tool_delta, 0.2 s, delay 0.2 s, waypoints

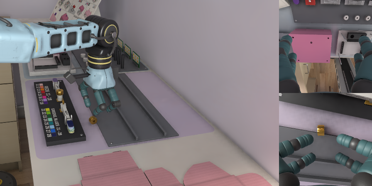R -79 409 727, 0 100 0, -55 0 84, 33, tips 19 -25 109, 19 24 110, -19 25 109, -19 -25 109. L -259 192 1292, 0 100 0, 38 0 -92, 112, tips 19 66 131, 19 -66 131, -19 -66 131, -19 66 131. Base. Camera 1216, 3 43 90, 100 -8 0

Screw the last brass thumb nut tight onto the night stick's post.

R500499512500499500499t500500500i500500500m500501500r500499501 L500499500 B500500500
